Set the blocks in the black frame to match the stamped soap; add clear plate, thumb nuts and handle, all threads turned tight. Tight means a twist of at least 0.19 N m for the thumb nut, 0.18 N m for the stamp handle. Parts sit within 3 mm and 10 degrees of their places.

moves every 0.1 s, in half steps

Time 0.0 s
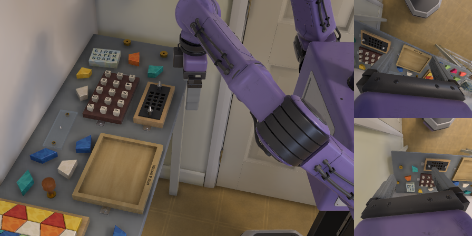C545 R521667541500600500503500400094e575605476 L518674444500600500504500400094e553623368

hold
B500500503
B501500512
B502500526
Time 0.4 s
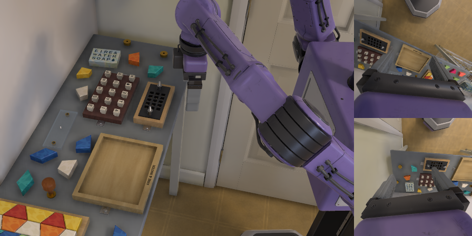C545 R519667539500600500505500400094e574605476 L517674443500600500506500400094e553623367

R498500496 L498500496 B503500539
B504500551
R497498495 L499500494 B505500560
R498498496 B506500569
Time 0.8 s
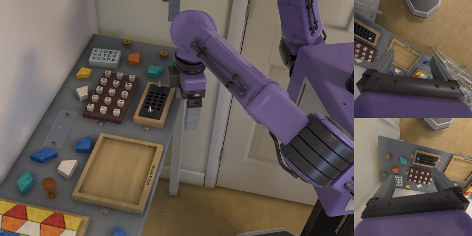C545 R502667521500600500520500402094e567605469 L515674426500600500521500402094e561623358

B506500575
B506500580
R501500497 B506501582
B507501582
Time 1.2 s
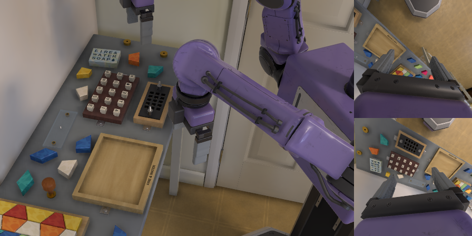C545 R482667491500600500542500409094e558605455 L517674401500600500542500409094e576623346

B507500579
B506500575
B505500569
B505500561
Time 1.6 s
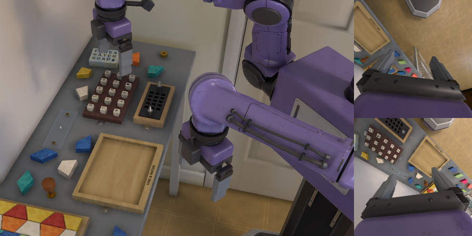C545 R470667460500600500560500420094e552605440 L523674379500600500560500420094e593623337

B505500550
B504500539
R499500503 B502500526
R500500504 L499500503 B501500513
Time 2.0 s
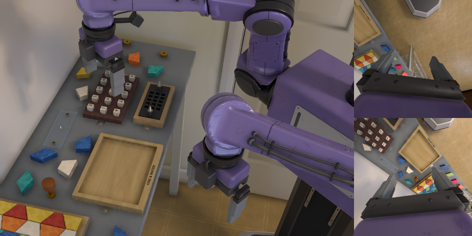C545 R467667444500600500568500426094e550605431 L527674369500600500568500427094e603623334

R502498508 L500498504
hold
R499500503 L499500503
hold
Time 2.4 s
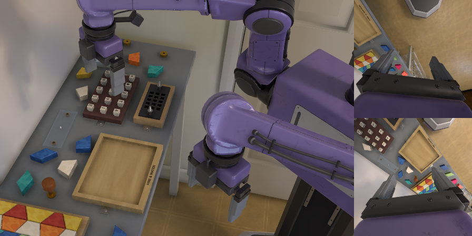C545 R467667444500600500568500426094e550605431 L527674369500600500568500427094e604623334

hold
hold
hold
R504506516500500500460
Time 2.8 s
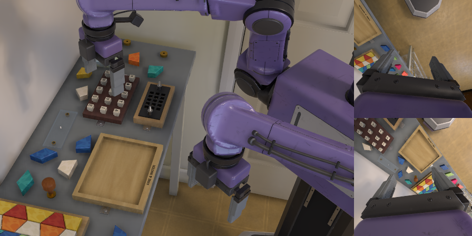C545 R467667444500600500568500426094e549605431 L527674369500600500568500427094e604623334

R505514533500500500460
R513528565500500500460
R518542594500500500467
R523562616e482492527
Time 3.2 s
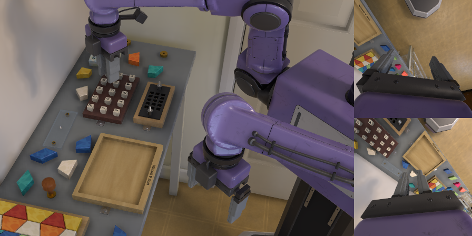C545 R469673456500600500568500426025e549604434 L527674369500600500568500427094e604623334

R523578625e471494530
R524594627e455500527
R522604628e439508522
R524604627e423520516
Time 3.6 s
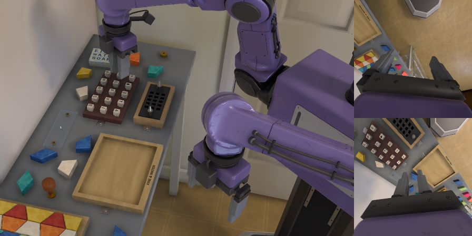C545 R473689478500600499568499426025e542604439 L527674369500600500568500427094e604623334

R524594627e420522527
R524578627e427518546
R522562619e439512562
R517544597e456508556
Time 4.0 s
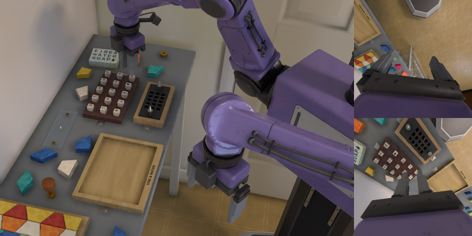C545 R476703500500600499568499426025e529607446 L527674369500600500568500427094e604623334

R512528568
R507514537
hold
hold
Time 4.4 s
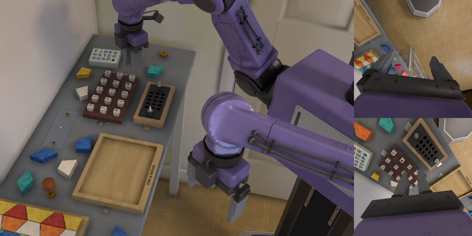C545 R478705506500600500568500426025e526607452 L527674369500600500568500427094e604623334

hold
hold
R492506502500492500500
R483514502500482500500
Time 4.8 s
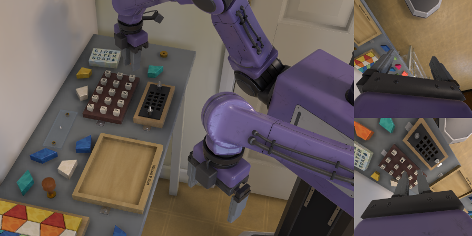C545 R477706506500600500569500428025e525607452 L527674369500600500568500427094e604623334

R467528505500466500500
R454544507500452500500
R445564510500440500500
R440580510500436500500
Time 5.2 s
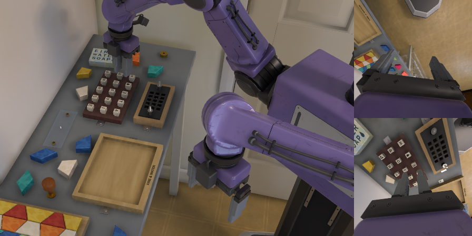C545 R469714507500600500587499451025e520610459 L527674369500600500568500427094e604623334

R444588508500442500500e443546551
R454588506500450500500e446548543
R470578504501466502500
R484564504501482502500
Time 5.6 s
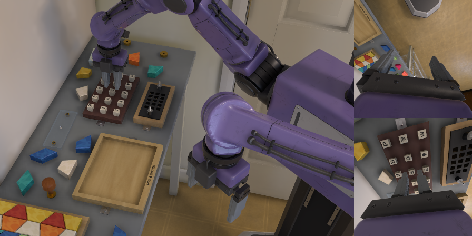C545 R462729509501600500597499477025e511618467 L527674369500600500568500427094e604623334

R495544503501494502500
R500528500
R500514500
hold
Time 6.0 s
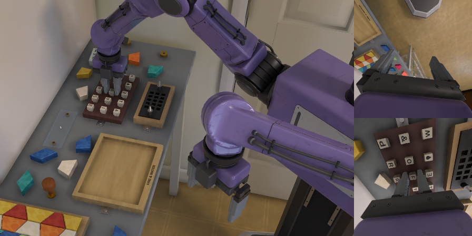C545 R461734509500600500598500478025e508621470 L527674369500600500568500427094e604623334

hold
hold
R502500499500500500475
hold
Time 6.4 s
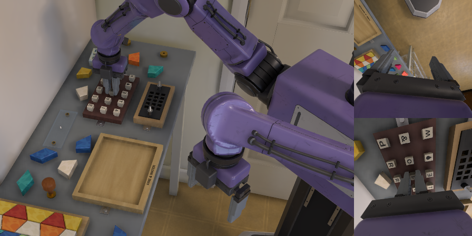C545 R461734509500600500598500478016e508621470 L527674369500600500568500427094e604623334

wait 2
R500498500
R500492500
R500484500
R500470500
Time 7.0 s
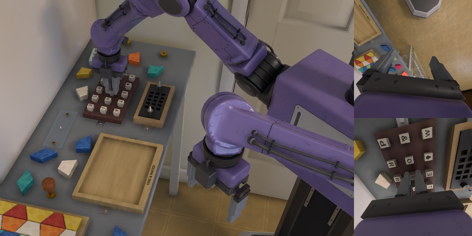C545 R461733509500600500598500478015e508621469 L527674369500600500568500427094e604623334

R504458498500506500500
R509450496500526500500
R518454491500552500500
R526466485500586500500e510488444
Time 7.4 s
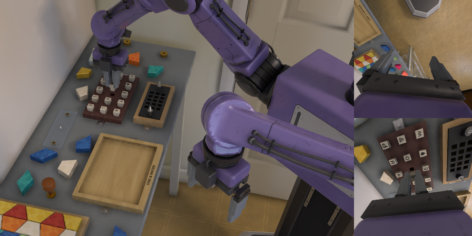C545 R462725508500600500594500466015e512617466 L527674369500600500568500427094e604623334

R535482480500614500500e504496433
R537492477500630500500e501502430
R542498477500634500500e502504436
R542500477499636498500e502506441
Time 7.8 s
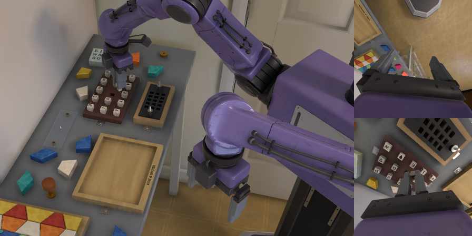C545 R469723504500600500547500412015e512616454 L527674369500600500568500427094e604623334

R543500478499636498500e503508443
R543500478500636500500e505510444
R542500477500636500500e508510445
R542500477500636500500e510510448
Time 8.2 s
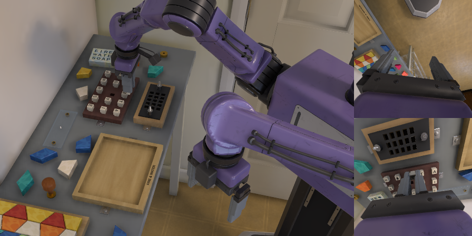C545 R476723501500600500467500406015e513618444 L527674369500600500568500427094e604623334

R542498477500636500500e509512451
R542500477500636500500e510510453
R540500478500636500500e511510454
R538502478500628500500e512510461
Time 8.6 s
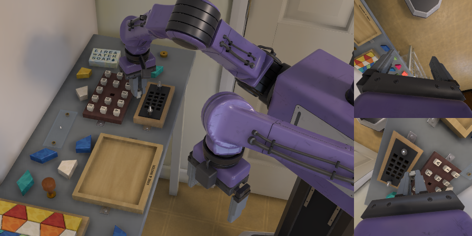C545 R483723497500600500408500460015e515620435 L527674369500600500568500427094e604623334

R535504480500616500500e511512468
R527514487500586500500e503512479
R518524491500556500500
R509528496
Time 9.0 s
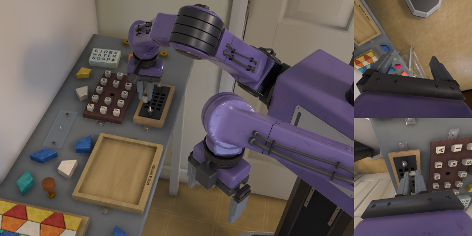C545 R489725494500600500401500517015e516622431 L527674369500600500568500427094e604623334

R504526498
R500520500
R500514500500500500500
R500510500
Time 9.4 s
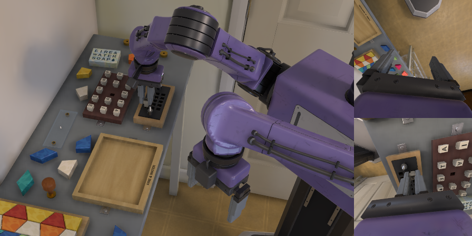C545 R489729494500600500402500521015e514623432 L527674369500600500568500427094e604623334

R500508500
R500506500
hold
hold
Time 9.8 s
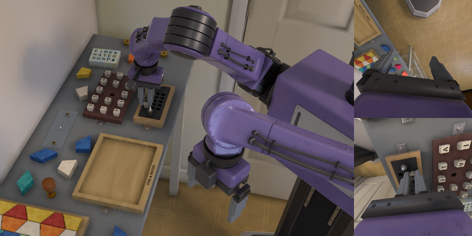C545 R489730494500600500402500521015e514623432 L527674369500600500568500427094e604623334

hold
R500506500
R500512500
R500516500
R500512500
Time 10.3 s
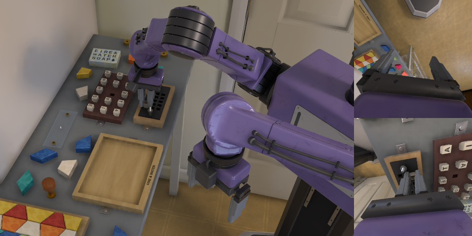C545 R489732494500600500402500521015e513624433 L527674369500600500568500427094e604623334

R500508500
R500504500500500500510
hold
hold
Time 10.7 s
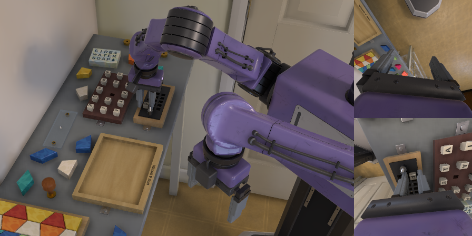C545 R489733494500600500402500521025e512624433 L527674369500600500568500427094e604623334

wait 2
R502494499
R500486500
R495472498
R483462497e515494486
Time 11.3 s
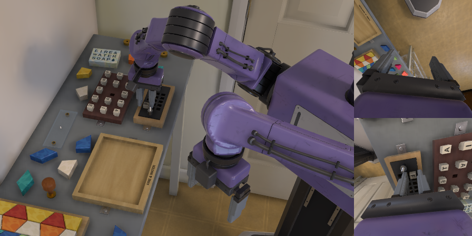C545 R489731494500600500402500521025e513623433 L527674369500600500568500427094e604623334

R453462492e508502485
R422470488e494512492
R390484482e477522503
R374496481e465530511
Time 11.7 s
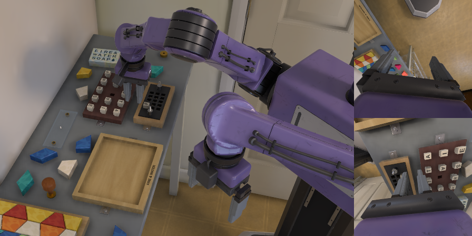C545 R477725492500600500402500521025e513625431 L527674369500600500568500427094e604623334

R378510481e459536516
R395520483e460538518
R432532489e466534517
R463542494e472530512
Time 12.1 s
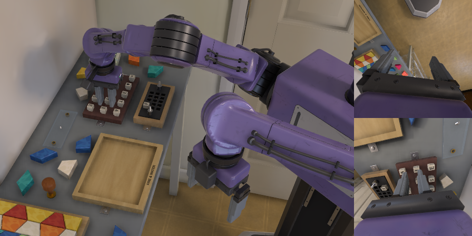C545 R458728489501600500402501521025e506631434 L527674369500600500568500427094e604623334

R488538499e481522507
R497528499
R500514500
hold
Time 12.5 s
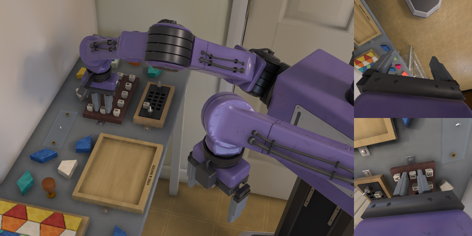C545 R457734488501600500402501521025e503634435 L527674369500600500568500427094e604623334

hold
hold
R500500500500502500475
hold
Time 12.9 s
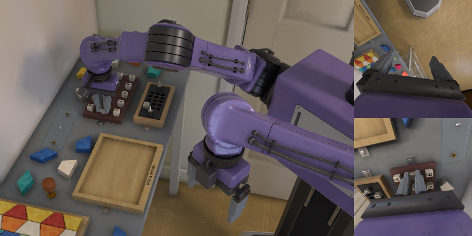C545 R457734488500600500402500521016e503634435 L527674369500600500568500427094e604623334

hold
hold
R500496500
R500490500
R503476501
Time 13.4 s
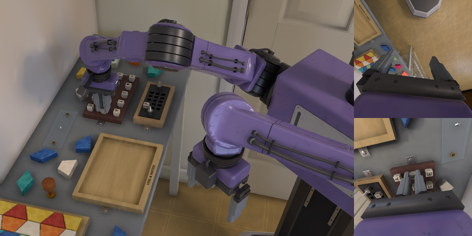C545 R456733488500600500402500522015e504634435 L527674369500600500568500427094e604623334

R504460500
R521450505
R545450513
R579462523e535464489
